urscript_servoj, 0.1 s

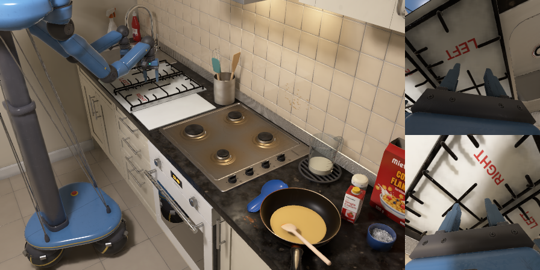R joints -10 29 80 0 -109 -35, 594 -125 93, 0 0 -100, -71 71 0, 56. L joints -10 30 79 0 -109 -35, 601 128 95, 0 0 -100, 70 71 0, 56. Torso joints 789. Base. Camera -633 -1851 1066, 57 61 -55, 72 -69 -2
servoj([-0.1716, 0.5097, 1.4033, 0.0033, -1.9104, -0.6123]) # right
rq_move(103) # right
servoj([-0.1685, 0.5323, 1.3750, -0.0025, -1.9057, -0.6123]) # left
rq_move(103) # left
set_torso([0.789])
set_base([0.000, 0.000, 0.0000])

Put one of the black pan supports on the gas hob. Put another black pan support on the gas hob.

servoj([-0.1695, 0.5069, 1.4089, 0.0041, -1.9123, -0.6141]) # right
servoj([-0.1712, 0.5306, 1.3798, -0.0037, -1.9078, -0.6101]) # left
set_base([0.022, 0.030, -0.0636])
